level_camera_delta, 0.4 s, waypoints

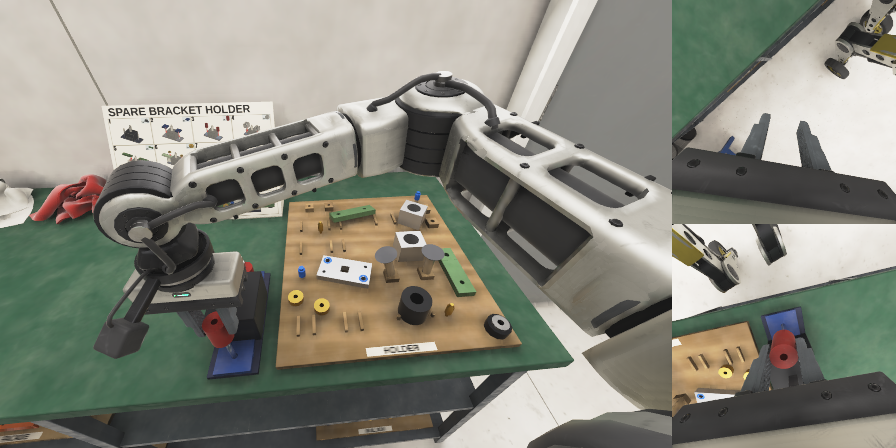R -167 342 186, 0 100 0, -99 0 -10, 31. L -495 278 2, 0 100 0, 69 0 -73, 36. Base. Head -20 40. Camera 1256, 0 65 76, 100 0 0

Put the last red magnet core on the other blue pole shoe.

R500508500500500500490 L501500500 B500500500
